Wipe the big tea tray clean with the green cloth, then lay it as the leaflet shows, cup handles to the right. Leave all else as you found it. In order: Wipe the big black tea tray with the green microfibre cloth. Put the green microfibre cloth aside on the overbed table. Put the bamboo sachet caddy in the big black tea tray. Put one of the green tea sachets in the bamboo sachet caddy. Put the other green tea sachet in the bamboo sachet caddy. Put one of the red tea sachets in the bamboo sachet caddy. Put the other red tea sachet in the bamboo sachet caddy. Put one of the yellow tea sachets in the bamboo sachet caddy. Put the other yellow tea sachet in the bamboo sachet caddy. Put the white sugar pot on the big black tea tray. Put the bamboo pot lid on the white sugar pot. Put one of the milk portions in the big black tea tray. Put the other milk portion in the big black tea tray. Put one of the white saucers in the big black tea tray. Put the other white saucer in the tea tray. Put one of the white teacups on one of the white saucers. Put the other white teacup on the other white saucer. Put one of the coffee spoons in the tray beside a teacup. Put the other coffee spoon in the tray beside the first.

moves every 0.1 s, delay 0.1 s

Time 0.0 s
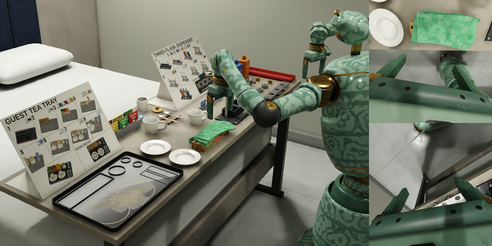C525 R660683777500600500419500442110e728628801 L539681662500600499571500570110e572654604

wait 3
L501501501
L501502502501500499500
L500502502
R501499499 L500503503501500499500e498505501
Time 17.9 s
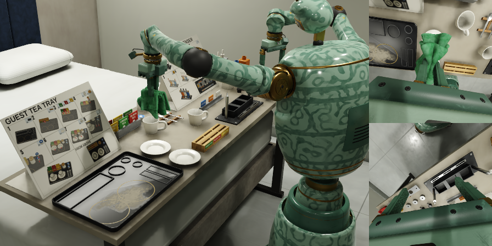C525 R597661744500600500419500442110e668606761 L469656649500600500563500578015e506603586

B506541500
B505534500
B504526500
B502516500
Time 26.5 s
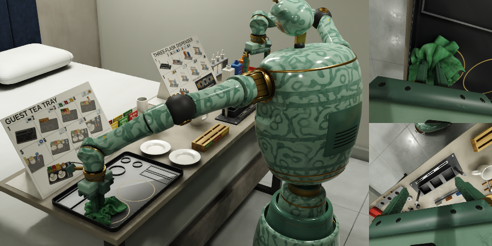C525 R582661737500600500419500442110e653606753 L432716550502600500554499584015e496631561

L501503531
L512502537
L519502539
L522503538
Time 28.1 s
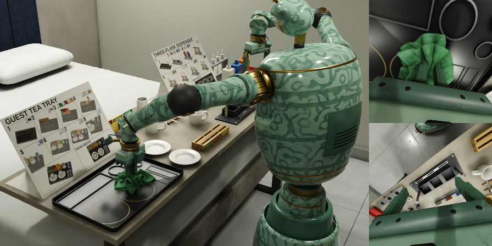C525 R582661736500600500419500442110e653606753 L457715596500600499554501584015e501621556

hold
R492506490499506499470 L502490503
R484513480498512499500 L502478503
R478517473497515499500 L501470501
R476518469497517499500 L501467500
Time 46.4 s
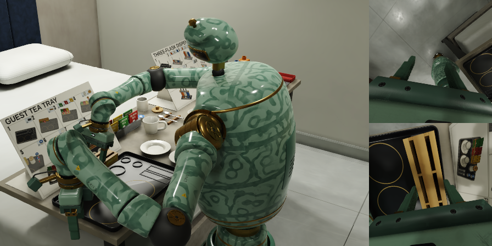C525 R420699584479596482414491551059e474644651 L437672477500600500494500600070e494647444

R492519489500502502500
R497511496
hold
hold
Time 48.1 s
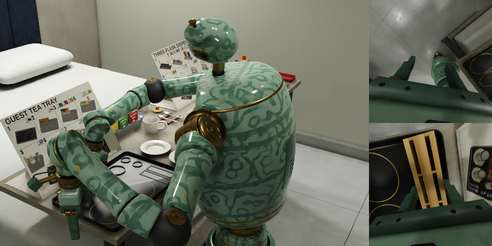C525 R417710580480596481415492551059e474650646 L437672477500600500494500600070e494647444

R500505500498499494500
R501499500500500501500
hold
hold
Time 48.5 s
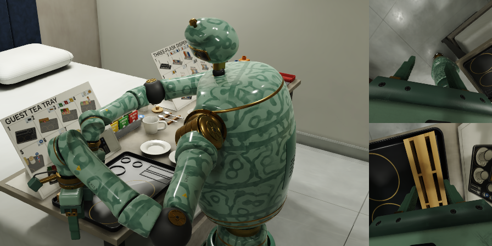C525 R417711580483597481415495552059e474650645 L437672477500600500494500600070e494647444

hold
hold
hold
R500493500500500501500
R500488500501500503500
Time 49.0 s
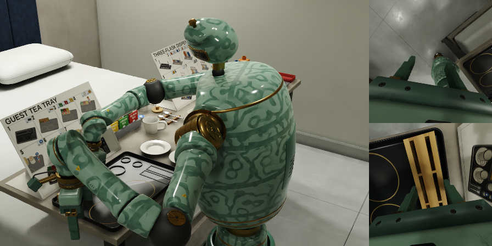C525 R417710580483597481414495551059e474649645 L437672477500600500494500600070e494647444

R500488499501500504500
R500491499501499503500
R499494499
R500497500500500501500
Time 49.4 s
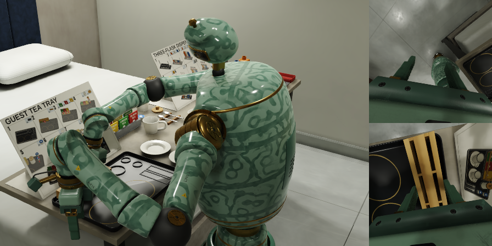C525 R417706580479596482414491551059e473647646 L437672477500600500494500600070e494647444

hold
hold
hold
R500501500
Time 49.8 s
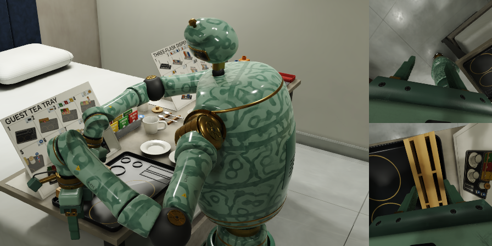C525 R417706580478596482414490551059e473647646 L437672477500600500494500600070e494647444

R500503500
R500504500
R501503500
R501503500
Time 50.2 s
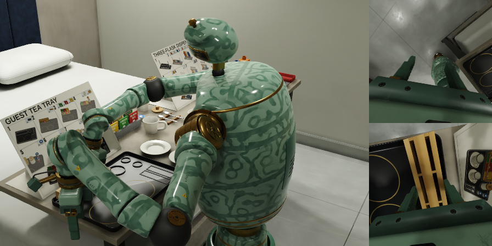C525 R417708580478596482414490551059e474648646 L437672477500600500494500600070e494647444

R501503500
R503503500
R504502501
R503503501499500497500
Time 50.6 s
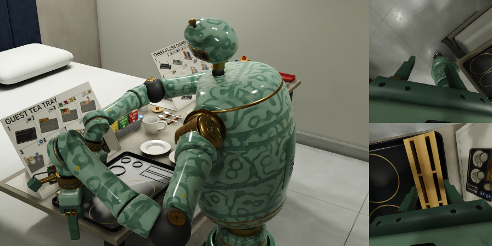C525 R417710580478596482415490551059e474649647 L437672477500600500494500600070e494647444

R501504501498499494500
R500504500498499494500
R500504500499499494500
hold
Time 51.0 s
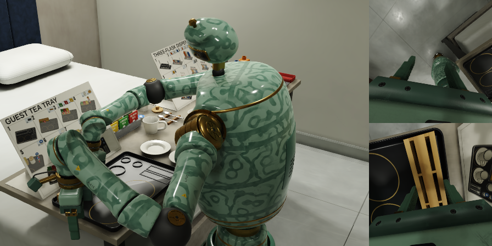C525 R417710580485597480414498551059e474649644 L437672477500600500494500600070e494647444

R501499500500500502500
hold
hold
hold
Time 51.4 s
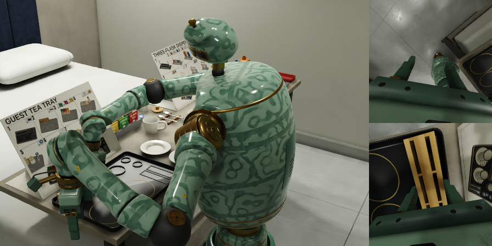C525 R417711580484597480414496551059e474650645 L437672477500600500494500600070e494647444

hold
hold
R500494500501500502500
R500489499501499503500
R500488499501499504500
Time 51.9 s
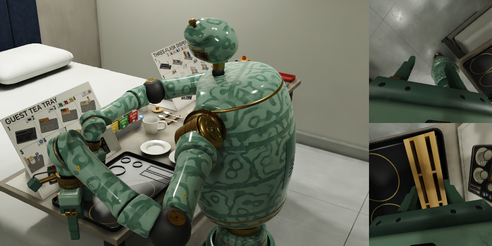C525 R417709580482596481414494551059e473648646 L437672477500600500494500600070e494647444

R500490499501500504500
hold
hold
R500499500
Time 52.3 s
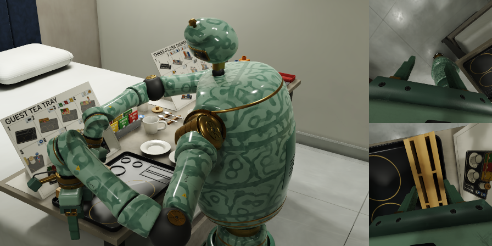C525 R417706580478596482414490551059e473647646 L437672477500600500494500600070e494647444

hold
hold
R501501500
R500503500
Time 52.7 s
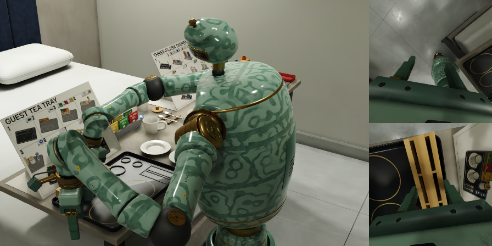C525 R417706580478596482414490551059e473647646 L437672477500600500494500600070e494647444

R500504500
R500504500
R501503500
R501503500
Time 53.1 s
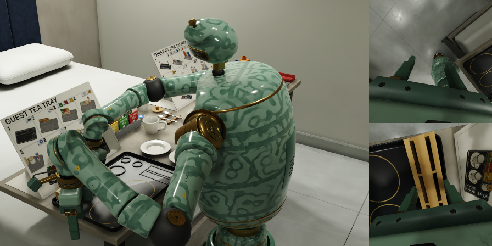C525 R416708579478596482414490551059e473648646 L437672477500600500494500600070e494647444

R503502501
R504502501
R503503501500500498500
R501504501499499495500
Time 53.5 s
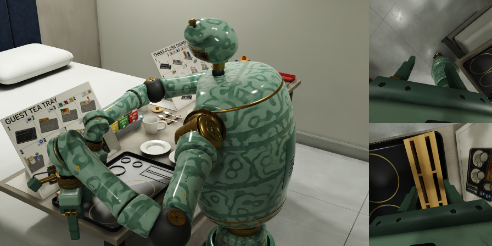C525 R417710580478596482414490551059e474649646 L437672477500600500494500600070e494647444

R500504500498499494500
R500503500498500494500
R500505500498500495500
R501499500501500502500
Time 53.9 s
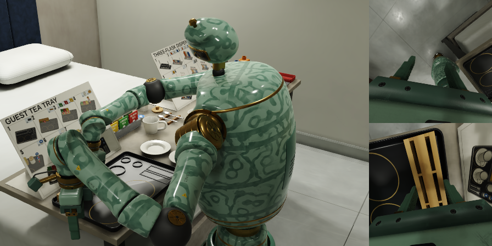C525 R417710580486597479414498551059e473649644 L437672477500600500494500600070e494647444

R501500500501500503500
hold
hold
hold
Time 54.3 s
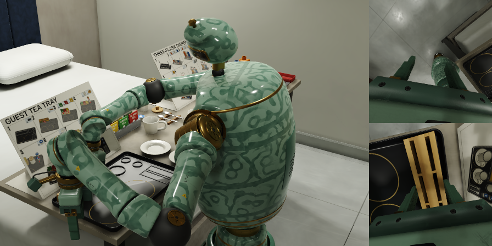C525 R417711580483597480414496551059e474649645 L437672477500600500494500600070e494647444

hold
R500494500501500501500
R500489499501500503500
R500488499501500504500
R500490499501500504500
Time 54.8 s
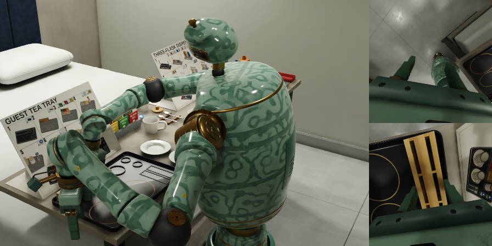C525 R417708580481596481414493551059e473647646 L437672477500600500494500600070e494647444

R500494499
hold
hold
hold
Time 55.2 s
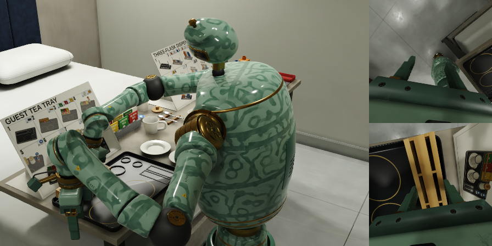C525 R417706579478596482414490551059e473647646 L437672477500600500494500600070e494647444

R501501500
R500503500
R500504500
R501503500
R501503500500500501500
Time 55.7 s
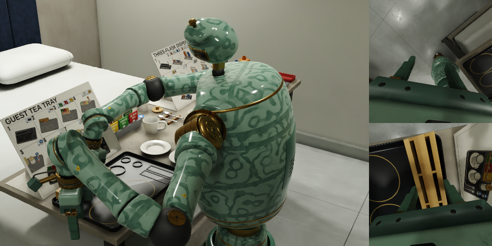C525 R416708579478596482414490551059e473648646 L437672477500600500494500600070e494647444

R501503501
R503502501
R504502501
R503503500499500497500
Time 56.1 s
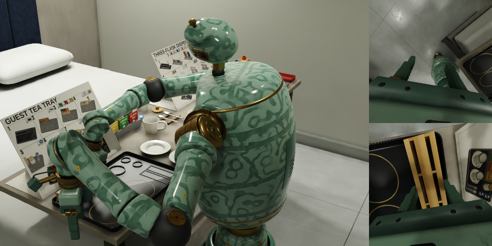C525 R417710580478596482414490551059e474649647 L437672477500600500494500600070e494647444

R501503500498500494500
R500504500498499493500
R500504500498499494500
R500499500500500500500
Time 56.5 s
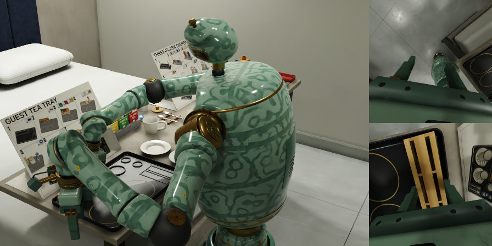C525 R417711580485597480414497551059e473649644 L437672477500600500494500600070e494647444

R501499500
hold
hold
hold
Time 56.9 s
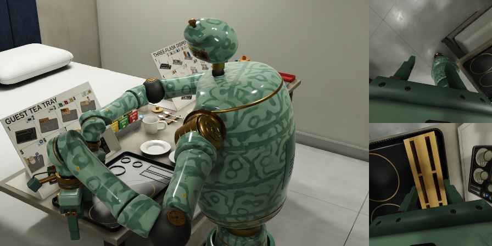C525 R417711580484597480414496551059e473649645 L437672477500600500494500600070e494647444

hold
R500498500
R500494500500500502500
R500489499501500504500
R500488499501499504500
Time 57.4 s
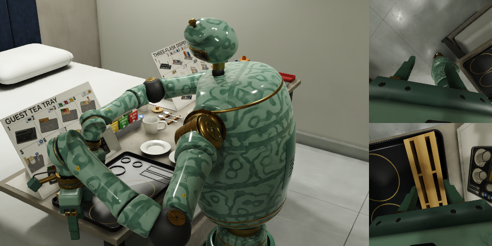C525 R417709580481596481414494551059e473648646 L437672477500600500494500600070e494647444

R500490499501499504500
R500494499
hold
hold
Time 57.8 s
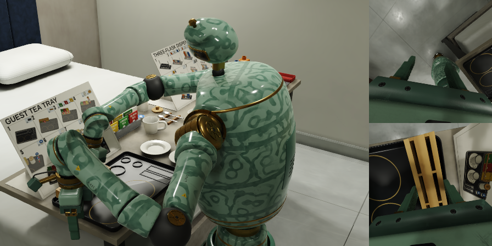C525 R417706579478596481414490550059e473646646 L437672477500600500494500600070e494647444

hold
R501501500
R501503500501500501500
R500504501
R500503500500500500500
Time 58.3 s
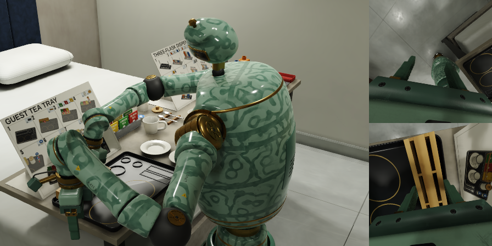C525 R417708579478596482414489550059e473647646 L437672477500600500494500600070e494647444

R501503500
R501503500
R502502501
R504502501
